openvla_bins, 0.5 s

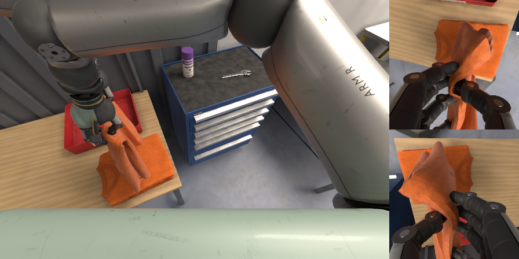R -270 15 471, -24 55 80, -87 25 -43, 5, tips 0 -15 145, 23 3 146, 0 8 148, -23 2 147. L -318 -72 529, -19 64 75, 87 -24 42, 3, tips 0 9 145, 23 -3 147, 0 -12 148, -23 3 144. Base. Head 0 57. Camera 1640, 0 -54 -84

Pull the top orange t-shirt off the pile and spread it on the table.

128 127 127 128 128 128 0 128 128 128 128 128 128 128 128 128 128 128 128 128 127 127 128 128 128 0 128 128 128 128 128 128 128 128 128 128 128 128 128 128 128 128 128
